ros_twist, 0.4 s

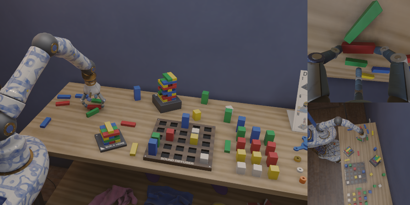R 637 -95 25, 24 6 -97, 27 95 13, 79, tips 0 -51 147, 41 26 147, -37 21 146. Base. Camera -642 -711 915, 82 18 -54, 22 -98 0

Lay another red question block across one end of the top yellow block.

twist: {linear: {x: -0.063, y: -0.047, z: 0.163}, angular: {x: 0.00, y: -0.01, z: 0.12}}
gripper: {position: 0.065}
thumb: {thumb_x: 0.000, thumb_y: -0.008, thumb_z: 0.001}
index: {index_x: 0.004, index_y: 0.000, index_z: 0.001}
middle: {middle_x: -0.007, middle_y: 0.004, middle_z: 0.002}
cmd_vel: {linear: {x: 0.000, y: 0.000}, angular: {z: 0.000}}
